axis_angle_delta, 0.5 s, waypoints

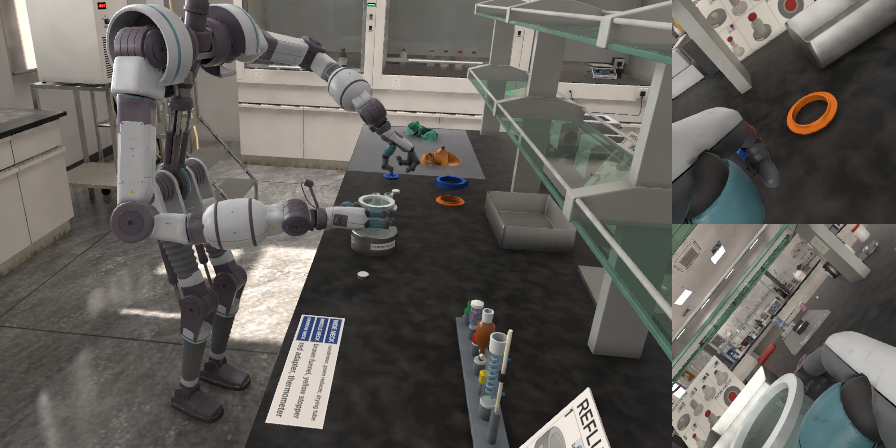R 661 -3 920, 34 93 -12, 94 -34 0, 83, tips 21 3 153, 30 106 154, 6 107 154. L 575 510 888, -1 1 -100, -94 -35 0, 26, tips 24 -26 133, 25 -90 135, 8 -54 93. Base. Camera 1139 -1455 1512, -36 85 -39, 92 40 3

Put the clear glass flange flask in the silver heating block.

right position: 0.0 0.0 -1.3; rotation: -0.25 0.97 -0.01 0.5; gripper: 6.8; thumb: 0.2 2.1 0.0; index: 0.0 -1.3 -0.1; middle: 0.0 -0.8 -0.1
left position: 0.0 0.0 0.0; gripper: 2.6; thumb: 0.1 0.0 0.0; index: 0.0 0.0 0.1; middle: 0.0 0.1 0.0
base: 0.0 0.0 0.0
